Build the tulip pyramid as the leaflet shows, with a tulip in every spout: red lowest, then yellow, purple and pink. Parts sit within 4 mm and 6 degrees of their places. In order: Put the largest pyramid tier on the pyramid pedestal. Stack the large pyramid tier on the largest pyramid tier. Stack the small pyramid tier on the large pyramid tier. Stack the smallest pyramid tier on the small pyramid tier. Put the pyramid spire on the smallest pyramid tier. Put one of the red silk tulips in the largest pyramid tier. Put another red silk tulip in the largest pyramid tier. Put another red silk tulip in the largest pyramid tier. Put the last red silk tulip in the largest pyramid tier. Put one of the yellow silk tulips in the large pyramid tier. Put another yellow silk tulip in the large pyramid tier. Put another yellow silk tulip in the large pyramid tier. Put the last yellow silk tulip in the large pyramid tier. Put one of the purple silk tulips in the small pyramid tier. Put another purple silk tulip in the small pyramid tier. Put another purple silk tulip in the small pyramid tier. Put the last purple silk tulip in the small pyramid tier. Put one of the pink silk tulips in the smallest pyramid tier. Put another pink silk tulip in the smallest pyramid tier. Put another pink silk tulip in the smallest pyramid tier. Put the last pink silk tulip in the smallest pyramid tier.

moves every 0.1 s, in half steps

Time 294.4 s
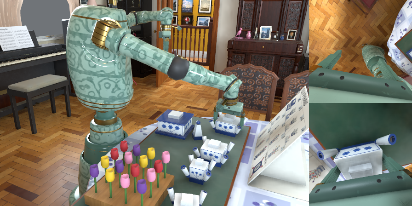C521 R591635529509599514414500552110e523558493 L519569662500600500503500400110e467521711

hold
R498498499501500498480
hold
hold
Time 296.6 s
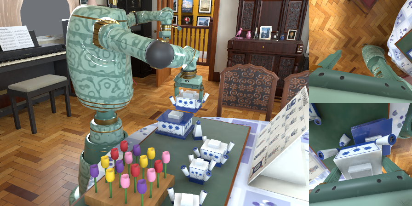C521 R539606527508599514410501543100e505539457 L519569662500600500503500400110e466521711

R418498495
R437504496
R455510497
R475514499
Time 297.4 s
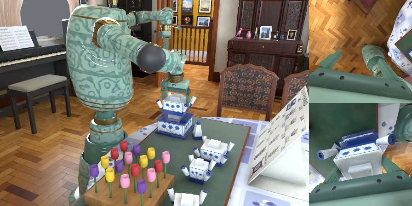C521 R527610526507599515409500542100e498541452 L519569662500600500503500400110e467521711

hold
hold
R497498503502500499500
R498500508
R499500510501498498500
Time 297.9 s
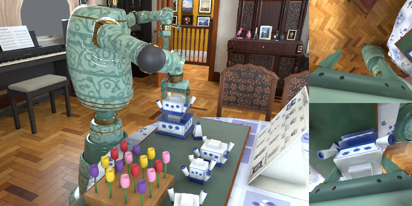C521 R527610527507598516409500542100e498542452 L519569662500600500503500400110e467521711

R499500510
R499502510
R499504510
R500504508
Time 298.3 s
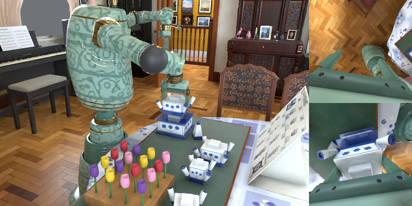C521 R527612529507598516409500541100e500543453 L519569662500600500503500400110e467521711

R499506504
R498508499
R498508499
R500508500
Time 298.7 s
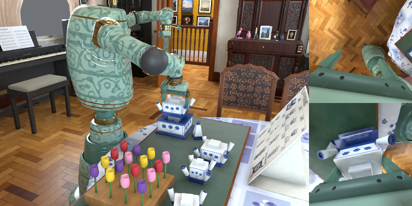C521 R527614530508598516409500541100e500544454 L519569662500600500503500400110e467521711

R500508500
R500508500
R498508499
R498508499
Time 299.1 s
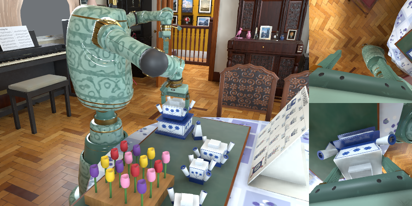C521 R527616530508598516409500541100e500545454 L519569662500600500503500400110e467521711

R498508501
R499506502
hold
R500496500
hold
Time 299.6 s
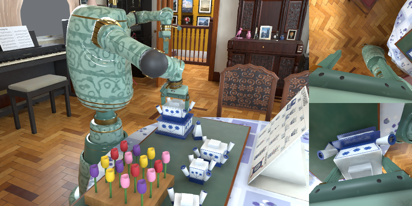C521 R527617530508598516409500541100e500546454 L519569662500600500503500400110e467521711

hold
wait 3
R500500500500500500510
hold
hold
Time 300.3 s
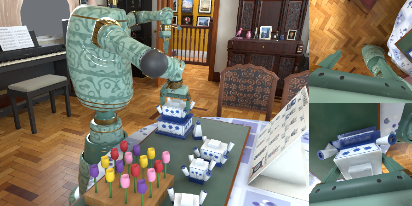C521 R527617530508598516409500541110e500546454 L519569662500600500503500400110e467521711

hold
hold
hold
R498488499
R498476499
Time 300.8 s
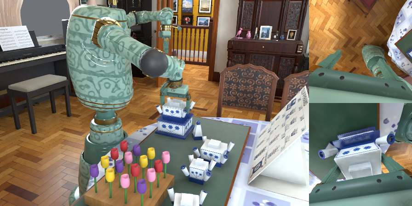C521 R527616530508598516409500541110e500546454 L519569662500600500503500400110e467521711

R500458500
R500446500
R500444500
R501452496
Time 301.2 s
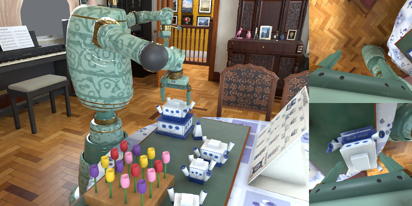C521 R527605530508598516409501541110e500541453 L519569662500600500503500400110e467521711

R511466482
R523478465
R536486442497500503500
R548488422491504508500
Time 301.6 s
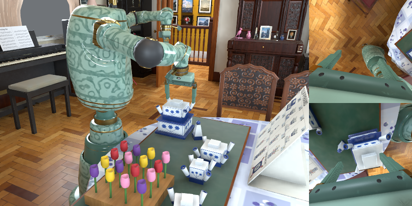C521 R533601520506599515409499542110e496537450 L519569662500600500503500400110e467521711

R553492411488506511500
R555496406486506511500
R552508403485506508500
R548522400488504507500
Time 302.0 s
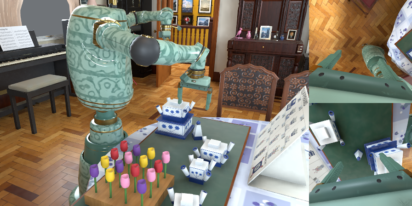C521 R544601501499600505411497546110e493535448 L519569662500600500503500400110e466521711

R544530398491502504500
R542532400492502500500
R541534404
R540536407497500495500
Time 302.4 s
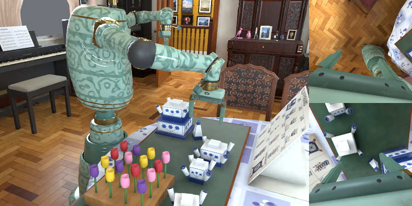C521 R554608480498600502412497547110e491537447 L519569662500600500503500400110e466521711

R534540418
R528542433
R519540456e510510507
R512538474
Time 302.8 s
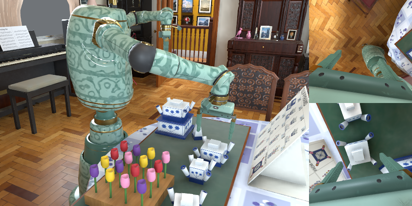C521 R559616467499600501411499546110e492540448 L519569662500600500503500400110e466521711

R505530489
R501520498
R499510502
R499506502
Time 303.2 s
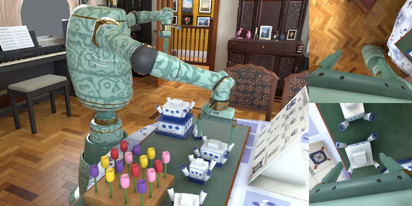C521 R559620467500600501411499546110e493541448 L519569662500600500503500400110e467521711

R500502500
hold
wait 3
R499508498498498499500
R498520493496498499500
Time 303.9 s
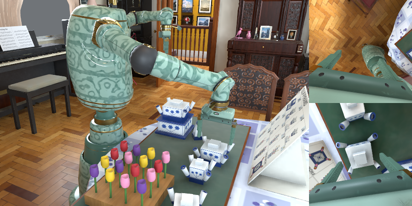C521 R559621466500600500411500546110e493542449 L519569662500600500503500400110e467521711

R497536495
R499548498
R501552498
R498548499
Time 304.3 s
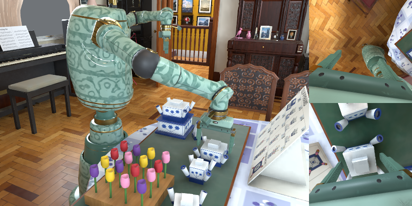C521 R560630466500600499411500545110e495546451 L519569662500600500503500400110e467521711

R498534499
R500520500
R500508500
hold
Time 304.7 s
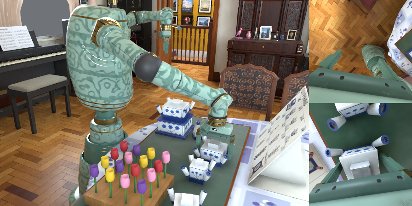C521 R559636465500600499411501545110e496548452 L519569662500600500503500400110e467521711

hold
R498498499500500500464
hold
R500500500
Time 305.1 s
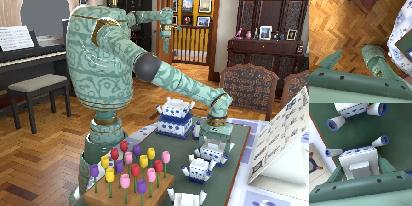C521 R559636465500600499411501545084e496548452 L519569662500600500503500400110e467521711

hold
hold
hold
R500490500
R500476500
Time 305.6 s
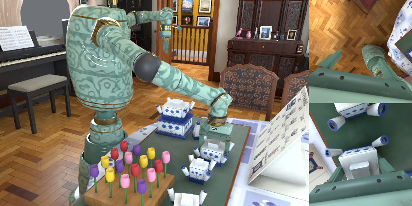C521 R559635465500600499411501545084e496548452 L519569662500600500503500400110e467521711

R501452504
R496432513
R488418534498500499500
R482414555
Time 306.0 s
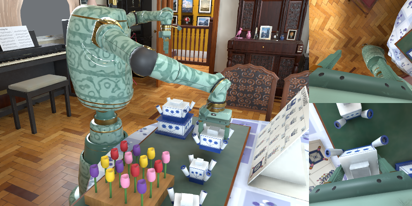C521 R558621470501600498411502546084e493543449 L519569662500600500503500400110e467521711

R479418573499498502500e498464493
R476426583e508468500
R472432590
R469436593499498502500
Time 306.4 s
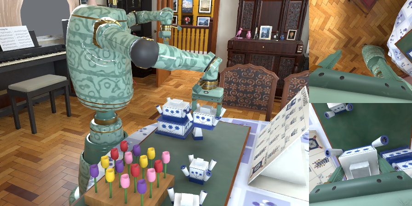C521 R552606488501600498411501545084e493537448 L519569662500600500503500400110e467521711

R469436591
R467436590502498501500
R459438590502496501500
R451444590502496501500
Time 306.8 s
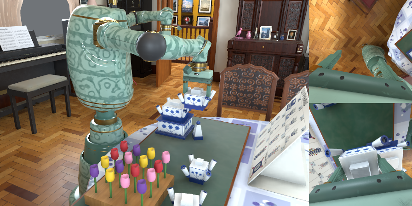C521 R545593506501600498410502543084e498532451 L519569662500600500503500400110e467521711

R441460587502496501500
R435476585504496501500
R436492575
R444502563501498502500
